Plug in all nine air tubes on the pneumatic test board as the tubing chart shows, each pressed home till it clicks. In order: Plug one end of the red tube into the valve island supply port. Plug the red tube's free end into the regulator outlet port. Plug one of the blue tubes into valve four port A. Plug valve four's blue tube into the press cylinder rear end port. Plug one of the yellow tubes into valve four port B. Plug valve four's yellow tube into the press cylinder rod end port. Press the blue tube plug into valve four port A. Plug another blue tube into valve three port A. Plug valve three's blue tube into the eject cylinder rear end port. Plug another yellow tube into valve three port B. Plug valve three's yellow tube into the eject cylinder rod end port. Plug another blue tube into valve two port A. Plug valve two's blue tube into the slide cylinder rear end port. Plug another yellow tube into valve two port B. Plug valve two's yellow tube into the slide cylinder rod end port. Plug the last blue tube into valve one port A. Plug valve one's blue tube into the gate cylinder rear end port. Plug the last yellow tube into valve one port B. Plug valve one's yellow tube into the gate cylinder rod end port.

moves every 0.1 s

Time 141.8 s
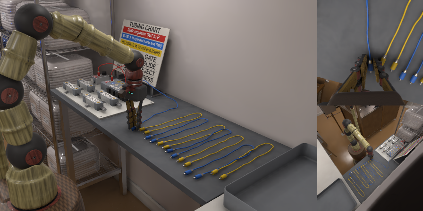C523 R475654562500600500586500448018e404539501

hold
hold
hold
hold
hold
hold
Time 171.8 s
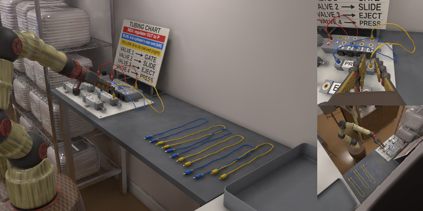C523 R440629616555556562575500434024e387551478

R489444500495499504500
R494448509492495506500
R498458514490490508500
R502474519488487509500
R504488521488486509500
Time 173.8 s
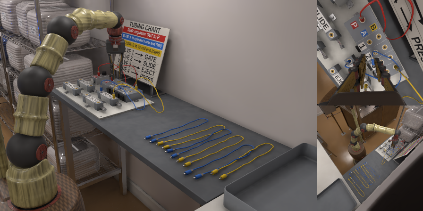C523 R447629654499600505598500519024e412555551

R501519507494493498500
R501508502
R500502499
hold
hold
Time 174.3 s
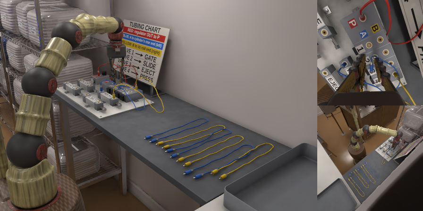C523 R447634656500600500597500525024e412560557

hold
R502502495500499500494
R503505490
R504509488
R504511489
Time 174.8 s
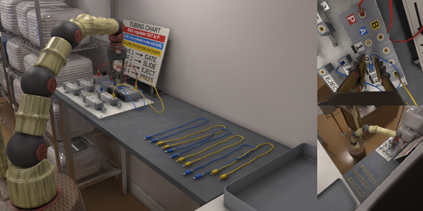C523 R448637654500600500597500526022e413559555

R502510494
R500510498
R499505500
hold
hold
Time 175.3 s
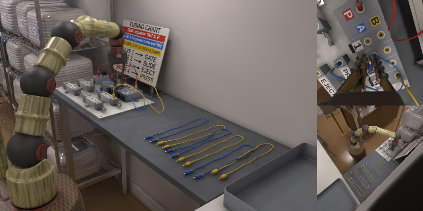C523 R449641653500600500597500526018e413559555

R500499498500500500491
R500499498500500500491
R500499498500500500491
hold
R499499499500500500492
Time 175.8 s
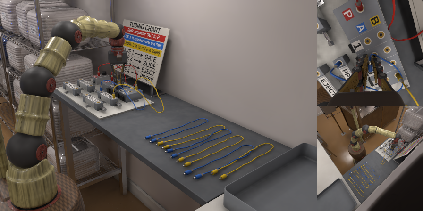C523 R449641653500600500597500526012e413559555

hold
hold
hold
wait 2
R500493498503500501500
R500487498506501501500
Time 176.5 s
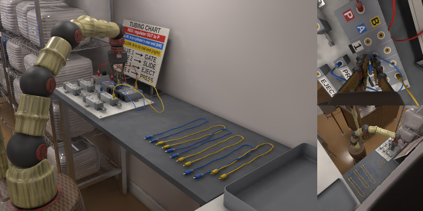C523 R448640653500600502597500526012e413559554

R501476496510503502500
R501469496513504503500
R503466495516505504500
R506471495517506504500
R509478494517507503500
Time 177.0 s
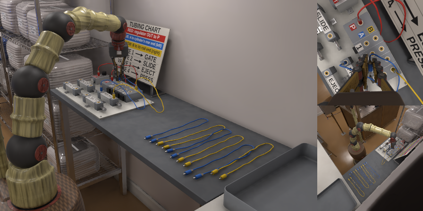C523 R450628652496597523598500519012e411549539

R511484493517508503500
R512489492517508502500
R514491491518508502500
R514492491518508501500
R514493491517508501500
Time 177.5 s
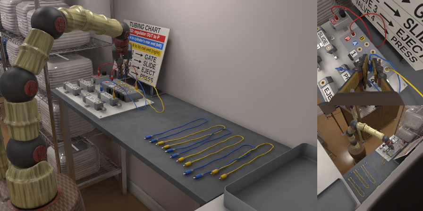C523 R456623649497585552600500505012e408543523

R514493491517508500500
R513495491517508499500
R513498491517508499500
R511503492517508499500
R509515493515506499500
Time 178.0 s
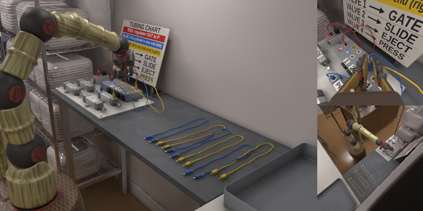C523 R462622645506567574600500492012e404543511

R505525495513504498500
R503527496510502498500
R501521497507501499500
R500510498
hold
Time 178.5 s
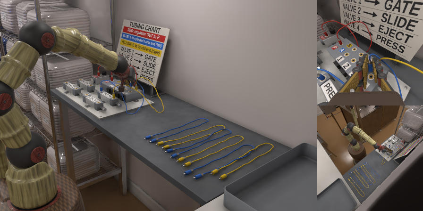C523 R464633644511554583599500488011e403552508

R499498499
hold
hold
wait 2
R499497499
hold
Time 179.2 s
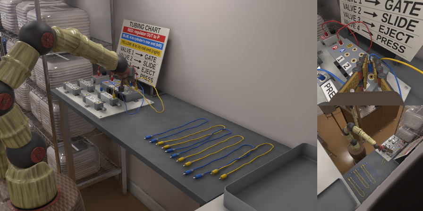C523 R464633644510555583599500488011e403552508

hold
hold
R500504498
R501509497
R501510496
R500506494
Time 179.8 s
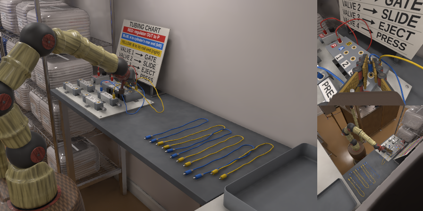C523 R464636644510555583599500488011e403554508

R499503493
R499504493
R499503493
R499502491
R499502489
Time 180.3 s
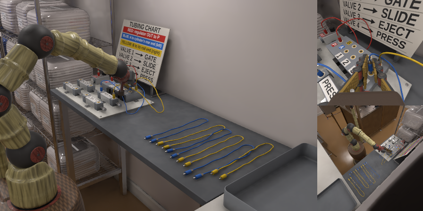C523 R464636642510553584599500488012e402555506

R499502489
R499502490
R500502492
R500505494
R500509496
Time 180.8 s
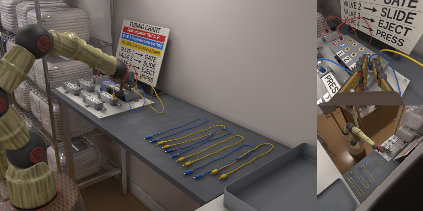C523 R463636639510553584599500488012e401555505

R500512497
R501513497
R501513496498500500500
hold
R500509496
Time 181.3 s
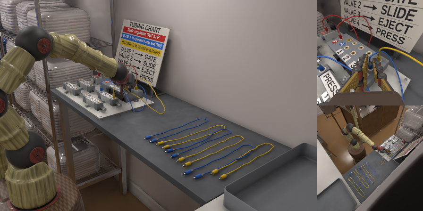C523 R464638639510553584599500488012e401556505

hold
hold
R500503497
R500499498498500500512
hold
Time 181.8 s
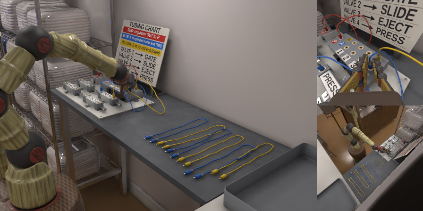C523 R464638639510554584599500488012e401556505

R500498498
hold
hold
hold
hold
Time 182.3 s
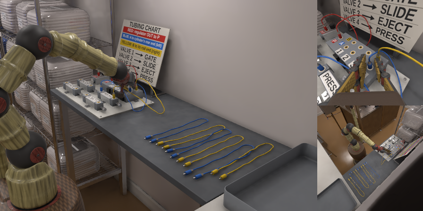C523 R464638638510554583599500488024e401555505

R499499499
R499498498
R499492493
R498483487
R498469481499500500500
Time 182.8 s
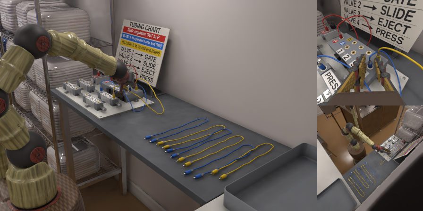C523 R463636636510554583599500488024e400554503

R499457478
R501448477497500501500
R501444478496500501500
R502441479496500501500
R503444476495501501500
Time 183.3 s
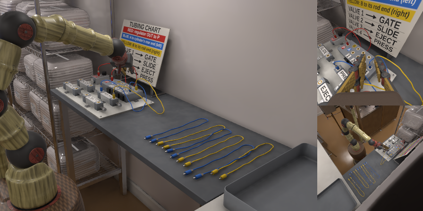C523 R463612626510558581599500488024e393542492

R507452467491504501500
R511464459488508502500
R515485454485511503500
R517503453484513504500
R518516454484514504500
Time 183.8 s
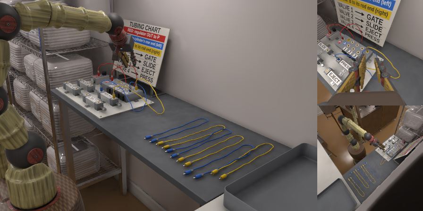C523 R468599606517573566597500475024e386536485

R518520455484514505500
R518522454484514506500
R519522454484514506500
R519523454485514507500
R519523454485515508500
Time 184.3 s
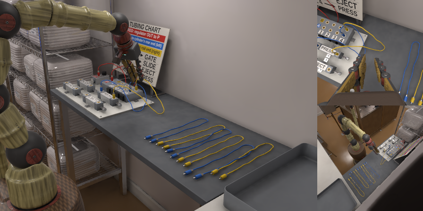C523 R477610584521589541588500453024e387535486

R519523454485515508500
R519524454486514509500
R519527454487514509500
R520531453487514510500
R519537456488513510500
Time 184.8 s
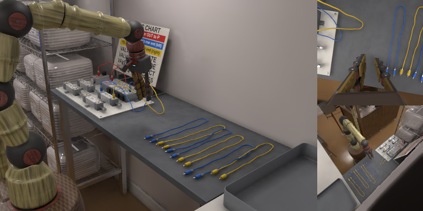C523 R487623562513598516574501433024e394535492

R517542459490511509500
R514544464491510507500
R512542469493508506500
R509533477495506505500
R506523484497504503500
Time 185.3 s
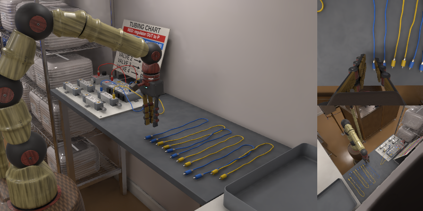C523 R493642547502600502564501423024e407538498

R502510491498502501500
hold
hold
hold
hold
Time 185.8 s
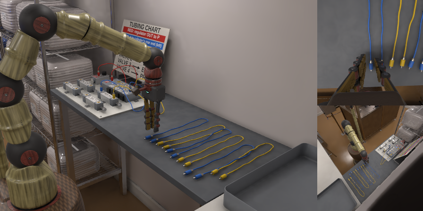C523 R494647544500600500562500421024e409539498

R500499499
R500499499
R500500499
hold
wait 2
R498504497
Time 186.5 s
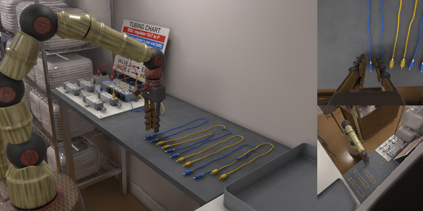C523 R495647544500600500562500421024e409539498

R495511495
R493516494
R493514494
R496508495
R498503497
